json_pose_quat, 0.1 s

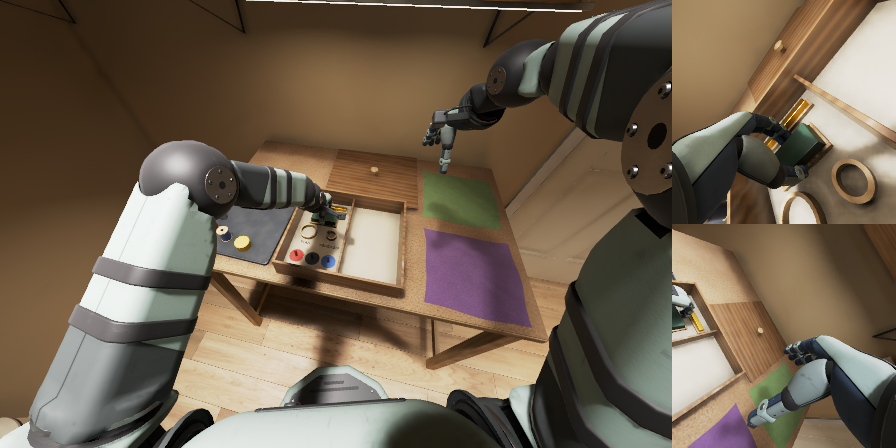R 530 -239 299, 0 0 -100, 100 0 0, 81, tips 13 -10 103, 18 89 104, 3 90 105, -11 90 102. L 605 4 29, 0 2 -100, -96 27 1, 41, tips 13 -13 104, 20 -67 106, 6 -67 105, -8 -35 48. Base. Head -3 51. Camera 130 -5 576, 63 -4 -78, -6 -100 0
{"right": {"position": [0.530, -0.239, 0.299], "rotation": [0.001, -0.707, -0.707, 0.000], "gripper": 0.081, "thumb": [0.013, -0.010, 0.103], "index": [0.018, 0.089, 0.104], "middle": [0.003, 0.090, 0.105], "ring": [-0.011, 0.090, 0.102]}, "left": {"position": [0.605, 0.004, 0.029], "rotation": [0.003, -0.605, 0.796, 0.007], "gripper": 0.041, "thumb": [0.013, -0.013, 0.104], "index": [0.020, -0.067, 0.106], "middle": [0.006, -0.067, 0.105], "ring": [-0.008, -0.035, 0.048]}, "base": [0.000, 0.000, 0.000], "head": [-0.058, 0.890]}

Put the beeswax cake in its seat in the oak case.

{"right": {"rotation": [0.000, -0.707, -0.707, 0.001]}, "left": {"gripper": 0.046, "thumb": [0.013, -0.011, 0.104], "index": [0.020, -0.068, 0.106], "middle": [0.005, -0.068, 0.105], "ring": [-0.008, -0.034, 0.053]}}
